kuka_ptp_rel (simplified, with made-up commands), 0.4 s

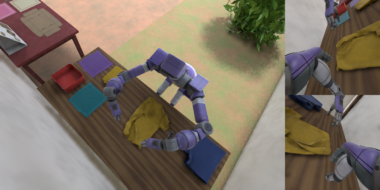R joints 108 28 -35 77 75 -93 -34, 637 -131 113, 10 -4 -99, 37 93 0, 42, tips 14 18 125, 21 75 126, 4 75 125, -13 76 122. L joints 127 48 -72 79 102 -74 -34, 631 208 118, 8 5 -100, -47 88 1, 96, tips 15 12 123, 21 -106 124, 4 -106 126, -12 -106 122. Torso joints 252. Base. Camera 817 210 1196, -36 -26 -89, -67 74 6

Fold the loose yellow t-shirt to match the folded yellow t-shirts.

R: PTP_REL {A1 0.63, A2 -2.40, A3 -0.92, A4 -1.49, A5 -1.01, A6 0.67, A7 0.93}
R: GRIP(51.7)
R: SET_thumb({thumb_x 0.8, thumb_y -7.5, thumb_z 0.0})
R: SET_index({index_x 0.0, index_y 6.9, index_z 0.0})
R: SET_middle({middle_x 0.0, middle_y 6.9, middle_z -0.8})
R: SET_ring({ring_x -0.8, ring_y 7.7, ring_z 0.0})
L: PTP_REL {A1 -0.37, A2 -1.84, A3 0.08, A4 -1.92, A5 0.12, A6 0.06, A7 -1.01}
L: GRIP(87.7)
L: SET_thumb({thumb_x 0.0, thumb_y -12.8, thumb_z 0.8})
L: SET_index({index_x 0.0, index_y 7.9, index_z 1.4})
L: SET_middle({middle_x 0.0, middle_y 8.2, middle_z -1.0})
L: SET_ring({ring_x 0.0, ring_y 8.2, ring_z 0.0})
